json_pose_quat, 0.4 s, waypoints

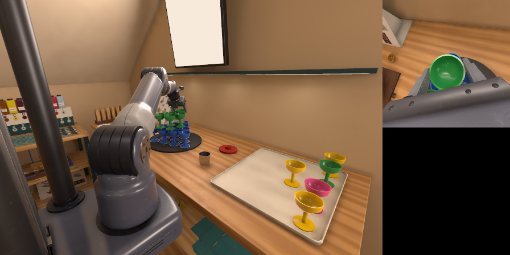R 673 536 198, 57 32 -75, 49 -87 0, 70. Base. Camera -67 -383 445, 64 70 -30, 73 -68 -2
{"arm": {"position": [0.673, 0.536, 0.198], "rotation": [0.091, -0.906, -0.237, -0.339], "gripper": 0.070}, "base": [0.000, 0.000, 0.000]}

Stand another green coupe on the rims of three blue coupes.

{"arm": {"position": [0.672, 0.536, 0.192], "gripper": 0.083}}
